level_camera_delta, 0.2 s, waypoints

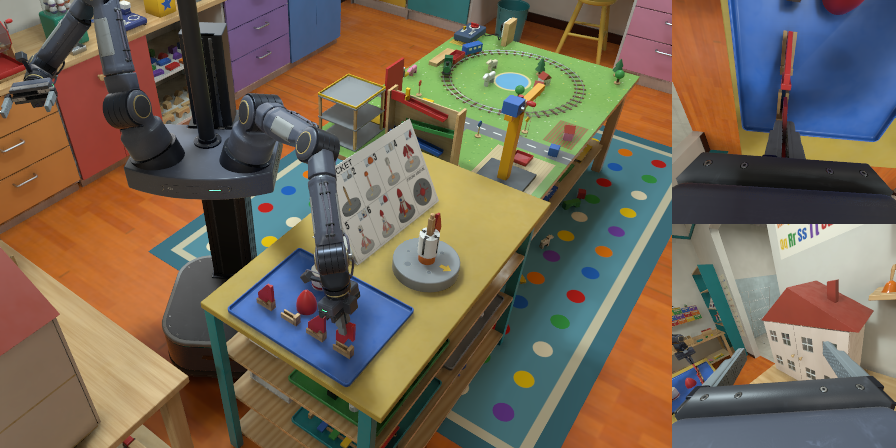R -859 898 1532, 13 7 -99, -99 10 -13, 110. L 26 1233 1034, 14 98 -10, 59 0 81, 5. Base. Camera 1328, 0 65 76, 100 0 0

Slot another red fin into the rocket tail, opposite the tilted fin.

R500500500500500500500 L518475521497486500495 B500500500
